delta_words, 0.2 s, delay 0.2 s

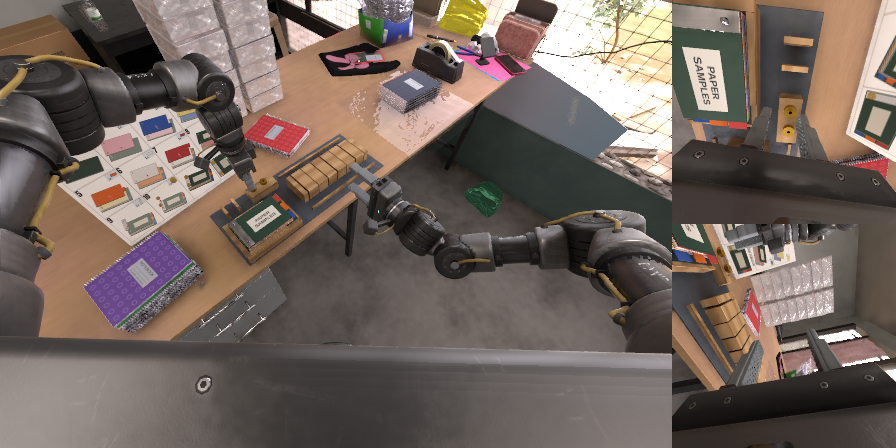R 45 491 434, -66 0 75, 0 -100 0, 60. L -251 572 494, 0 100 -1, -57 1 82, 36. Base. Camera 1426, 0 85 52, 100 0 0

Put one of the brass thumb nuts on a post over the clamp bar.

R right 0 tipaway 0 L down 12 away 14 ccw 8
